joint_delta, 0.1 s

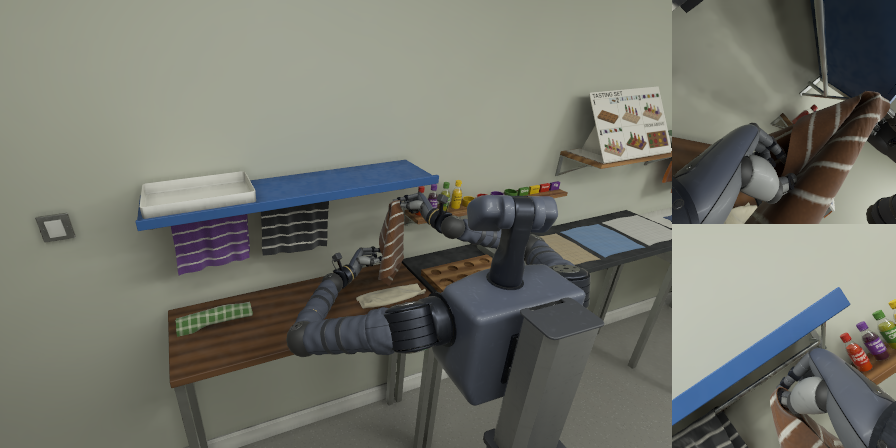R joints 75 32 -65 120 1 -67 140, 597 1 1238, 61 78 -14, 78 -55 30, 0, tips 15 40 126, 16 53 126, 6 45 63, -10 43 56, -22 42 51. L joints 51 40 -63 83 -6 34 155, 589 46 1042, -26 -96 8, -96 24 -15, 6, tips 15 -31 124, 16 -62 125, 6 -44 74, -10 -40 66, -21 -39 60. Torso joints 682. Base. Camera -568 616 1816, 84 -29 -45, -32 -95 -1

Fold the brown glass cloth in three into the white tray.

Rt501512496i502489496m500500501r500500500l501499501 L501491498503499489497501t500501500i500500500m500500499r500500499l501500500 B500500500
